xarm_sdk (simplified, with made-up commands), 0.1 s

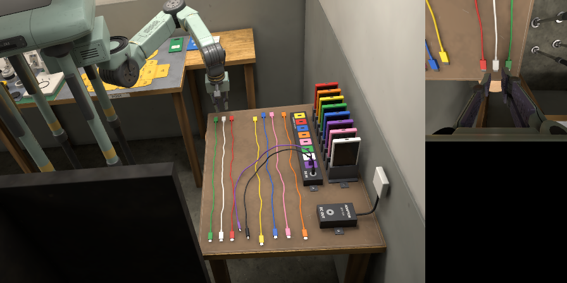R 567 -86 832, 3 14 -99, -97 24 0, 21. Base. Camera 403 -1226 1665, 7 75 -66, 97 -22 -15
arm.set_servo_cartesian([566.7, -85.9, 832.4, 179.8, 8.3, -104.0])
arm.set_gripper_position(148)
base.move(0.0, 0.0, 0.0)

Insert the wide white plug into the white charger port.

arm.set_servo_cartesian([565.2, -93.8, 823.4, 179.8, 8.3, -104.1])
base.move(0.0, -0.2, 0.0)
